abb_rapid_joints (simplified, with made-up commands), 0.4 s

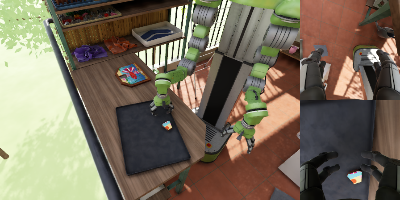R joints -7 5 33 75 119 148 -18, 516 -144 40, -1 -1 -100, -81 58 0, 51, tips 18 -34 133, 18 33 133, -18 34 133, -18 -34 133. L joints 16 -26 53 86 60 -148 134, 396 291 39, 0 0 -100, 0 -100 0, 126, tips 18 74 147, 18 -74 147, -18 -74 147, -18 74 147. Torso joints 684. Base. Camera 1077 291 872, -51 -48 -72, -68 73 -1
T_ROB_R: MoveAbsJ [-7.4,4.8,32.5,74.9,119.0,148.2,-17.7], v10, fine, tool0;
T_ROB_R: g_MoveTo 51.0;
T_ROB_R: Set_thumb [17.8,-33.7,133.0];
T_ROB_R: Set_index [18.4,33.2,132.5];
T_ROB_R: Set_middle [-18.4,33.7,132.8];
T_ROB_R: Set_ring [-18.4,-33.8,132.8];
T_ROB_L: MoveAbsJ [16.4,-26.3,52.9,86.4,60.4,-148.4,134.0], v10, fine, tool0;
T_ROB_L: g_MoveTo 126.1;
T_ROB_L: Set_thumb [18.4,74.0,146.6];
T_ROB_L: Set_index [18.4,-74.1,146.5];
T_ROB_L: Set_middle [-18.4,-74.1,146.5];
T_ROB_L: Set_ring [-18.4,74.1,146.5];
Set_torso [684.1];
Set_base [0.0,0.0,0.0];

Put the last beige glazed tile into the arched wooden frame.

T_ROB_R: MoveAbsJ [-15.0,13.7,27.9,66.8,126.6,139.1,-29.3], v200, fine, tool0;
T_ROB_R: g_MoveTo 50.9;
T_ROB_R: Set_thumb [17.9,-33.7,133.1];
T_ROB_R: Set_index [18.4,33.5,132.6];
T_ROB_R: Set_middle [-18.4,34.0,132.8];
T_ROB_R: Set_ring [-18.4,-34.1,132.9];
T_ROB_L: MoveAbsJ [16.5,-26.4,53.0,86.4,60.5,-148.5,134.0], v10, fine, tool0;
Set_base [0.2,0.1,0.0];
